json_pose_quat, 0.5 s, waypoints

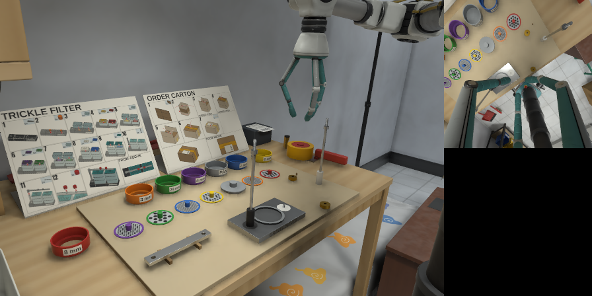R 367 -266 1106, 0 1 -100, -99 -11 0, 39, tips 0 -26 199, 23 13 200, -22 13 199. Base. Camera 117 557 1301, 49 -80 -33, -85 -53 2
{"arm": {"position": [0.367, -0.266, 1.106], "rotation": [0.003, -0.745, 0.667, 0.002], "gripper": 0.039, "thumb": [0.000, -0.026, 0.199], "index": [0.023, 0.013, 0.200], "middle": [-0.022, 0.013, 0.199]}, "base": [0.000, 0.000, 0.000]}

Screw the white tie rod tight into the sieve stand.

{"arm": {"position": [0.348, -0.447, 1.086], "rotation": [0.003, -0.880, 0.475, 0.001], "gripper": 0.040, "index": [0.023, 0.013, 0.199], "middle": [-0.023, 0.013, 0.199]}}
